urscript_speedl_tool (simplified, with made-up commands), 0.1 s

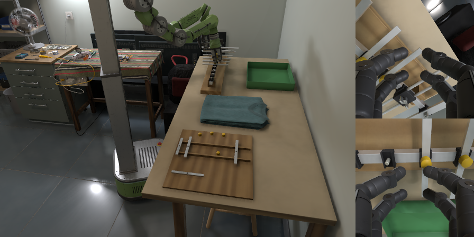R 241 690 1778, 18 98 -4, 21 0 98, 22, tips 18 -19 147, 18 19 146, -18 19 147, -18 -19 146. L 165 665 1987, 0 100 0, -62 0 79, 18, tips 18 17 147, 18 -17 147, -18 -16 146, -18 16 147. Base. Camera 827, -2 54 84, 100 4 0

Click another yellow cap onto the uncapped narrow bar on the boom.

right: speedl(in_tool([0.005, 0.003, 0.029, 0.00, 0.00, 0.00]), a=5)
right: rq_move(208)
right: set_thumb([0.000, 0.000, 0.000])
right: set_index([0.000, 0.000, 0.000])
right: set_middle([0.000, 0.000, 0.000])
right: set_ring([0.000, 0.000, 0.000])
left: speedl(in_tool([0.000, 0.000, 0.000, 0.00, 0.00, 0.00]), a=5)
left: rq_move(219)
left: set_thumb([0.000, 0.000, 0.000])
left: set_index([0.000, 0.000, 0.000])
left: set_middle([0.000, 0.000, 0.000])
left: set_ring([0.000, 0.000, 0.000])
set_base([0.000, 0.000, 0.00])
